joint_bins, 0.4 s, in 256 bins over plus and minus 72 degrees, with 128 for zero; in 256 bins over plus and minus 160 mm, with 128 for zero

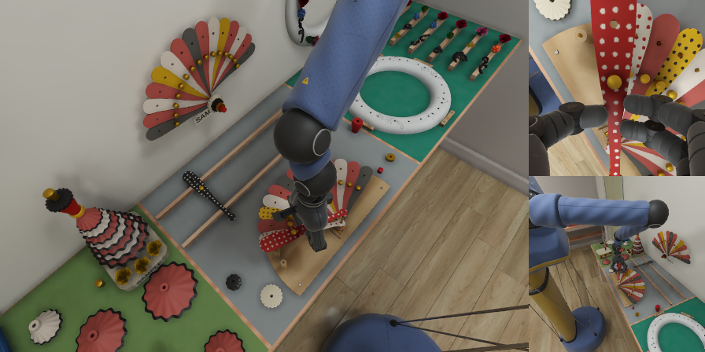R joints 85 22 -126 117 -57 -21 -151, 524 -64 872, 1 0 -100, 88 -47 1, 13, tips 0 -21 159, 15 16 160, -15 14 160. Torso joints 915. Base. Camera 377 166 1590, 40 -32 -86, -72 -69 -8

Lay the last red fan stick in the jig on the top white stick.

127 128 128 127 129 127 128 0 128 128 128 128 128 128 128 128 128 128 128 128 128
